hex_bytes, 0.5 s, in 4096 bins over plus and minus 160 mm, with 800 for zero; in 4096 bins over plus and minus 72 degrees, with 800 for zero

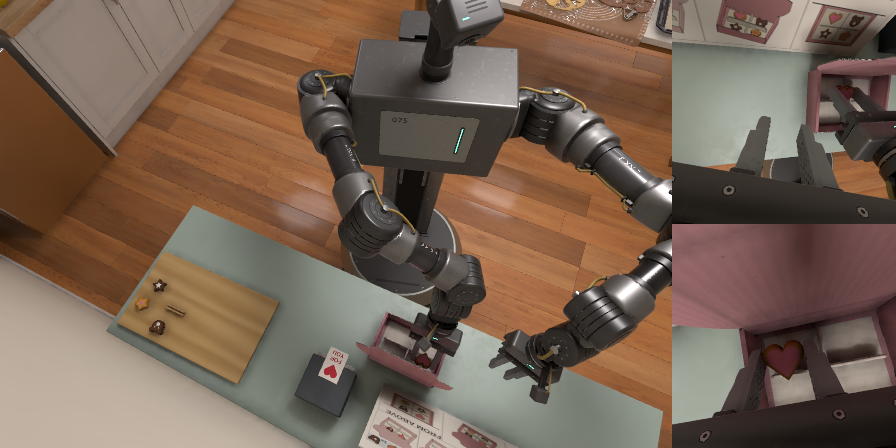R 144 1109 157, -23 85 -48, -90 0 44, 39. L 297 997 120, -35 93 -10, -77 -22 60, 28. Base. Camera 1181, -6 90 43, 100 7 0

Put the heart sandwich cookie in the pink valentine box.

7A9808977800800800AD3800800800800800800BDB800800800
